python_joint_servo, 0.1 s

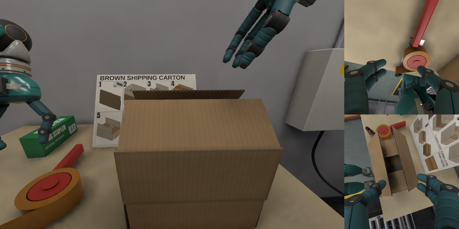R joints 81 64 -47 106 -78 82 -110, 464 -124 314, 13 43 -89, 98 -17 6, 66, tips 0 -42 145, 12 41 147, -12 41 147. L joints 86 65 -87 71 -66 92 -51, 465 341 142, -35 -11 -93, 32 -95 -1, 66, tips 0 42 145, 12 -40 146, -12 -41 147. Torso joints 484. Base. Head 0 20. Camera 201 -2 301, 94 0 -34, 0 -100 0
right.servo_j([1.415, 1.114, -0.822, 1.842, -1.357, 1.432, -1.922])
right.gripper.move(0.066)
right.move_thumb(0.000, -0.042, 0.145)
right.move_index(0.012, 0.041, 0.147)
right.move_middle(-0.012, 0.041, 0.147)
left.servo_j([1.493, 1.137, -1.512, 1.241, -1.157, 1.603, -0.884])
left.gripper.move(0.066)
left.move_thumb(0.000, 0.042, 0.145)
left.move_index(0.012, -0.040, 0.146)
left.move_middle(-0.012, -0.041, 0.147)
torso.move(0.484)
base.move(0.000, 0.000, 0.000)
head.move(-0.001, 0.350)

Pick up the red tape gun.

right.servo_j([1.414, 1.115, -0.821, 1.840, -1.356, 1.432, -1.924])
right.move_middle(-0.012, 0.040, 0.147)
left.servo_j([1.493, 1.136, -1.512, 1.240, -1.157, 1.604, -0.883])
left.move_index(0.012, -0.041, 0.146)
left.move_middle(-0.012, -0.041, 0.146)
base.move(0.008, 0.026, -0.083)
